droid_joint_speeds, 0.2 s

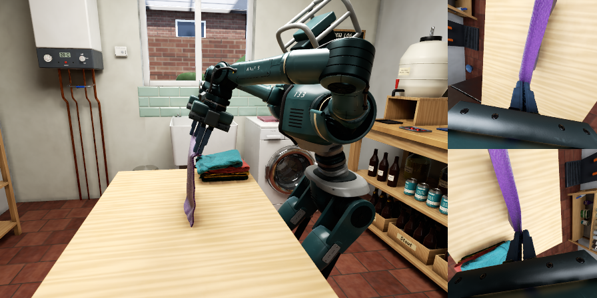R joints 112 15 -96 96 -90 84 -9, 482 0 1043, 36 0 -93, 93 0 36, 5. L joints 128 51 -117 113 95 -73 -32, 480 225 1042, 36 0 -93, -93 1 -36, 2. Torso joints 357. Base. Camera 522 937 1230, -15 -95 -26, -99 15 1

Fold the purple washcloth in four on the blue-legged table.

[-0.03, 0.04, 0.00, 0.43, 0.00, 0.00, 0.38, 0.94, 0.02, 0.26, -0.03, 0.49, -0.13, -0.05, 0.27, 1.00, 0.001, 0.000, 0.000, 0.00]
